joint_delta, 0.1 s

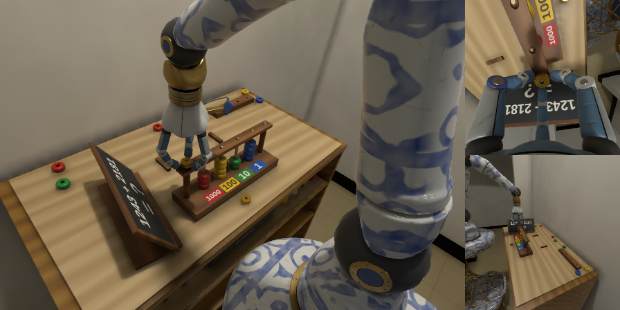R joints -10 12 -9 117 2 51 -131, 441 16 157, 0 -1 -100, -66 75 -1, 31, tips 0 -24 146, 20 12 146, -20 12 146. Torso joints 499. Base. Camera 75 305 570, 49 -59 -64, -71 -70 10

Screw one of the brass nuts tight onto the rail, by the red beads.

R535499539499489501250501t500500500i500500500m500500500
